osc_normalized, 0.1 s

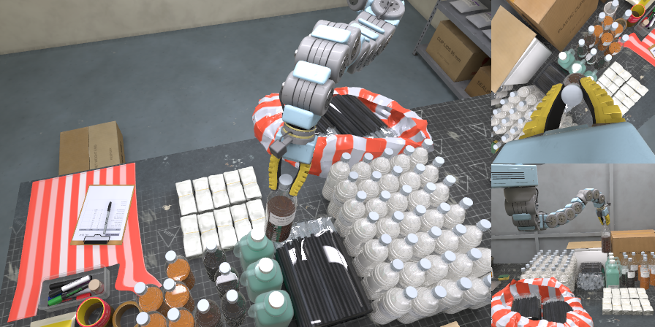R 854 139 540, 42 8 -90, 18 -98 0, 22. Base. Camera 1223 263 1174, -49 -30 -82, -51 86 0

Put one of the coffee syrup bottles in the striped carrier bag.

[0.000, 0.000, 0.000, 0.000, 0.000, 0.000, 0.88, -0.125, -0.116, 0.053]
